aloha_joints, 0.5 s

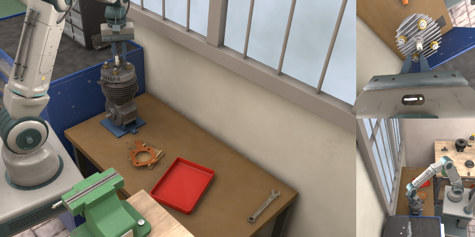R joints -1 21 36 102 -13 62 153, 473 236 281, -1 1 -100, -92 38 1, 22. Torso joints 502. Base. Camera -38 -881 943, 45 65 -61, 83 -56 2
[-0.021, 0.364, 0.620, 1.772, -0.226, 1.079, 2.679, 0.20, 0.502, 0.000, 0.000, 0.000]

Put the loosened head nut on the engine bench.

[-0.030, 0.364, 0.608, 1.770, -0.220, 1.079, 2.728, 0.00, 0.502, 0.000, 0.000, 0.000]
